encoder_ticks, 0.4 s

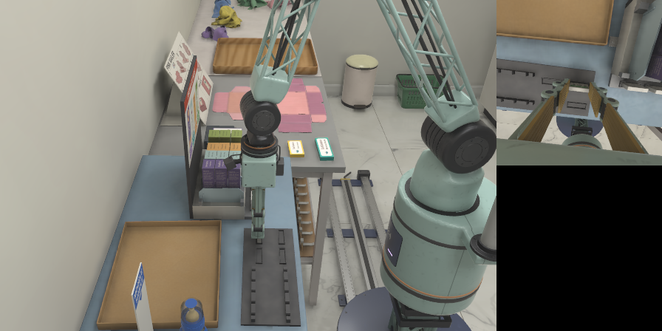R joints -9 28 136 -1 16 -169, 538 82 52, 0 0 -100, -2 -100 0, 47. Torso joints 63. Camera 556 1067 914, 1 -83 -56, -100 -1 0
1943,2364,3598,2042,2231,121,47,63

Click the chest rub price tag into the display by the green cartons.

1943,2345,3594,2043,2254,120,39,63
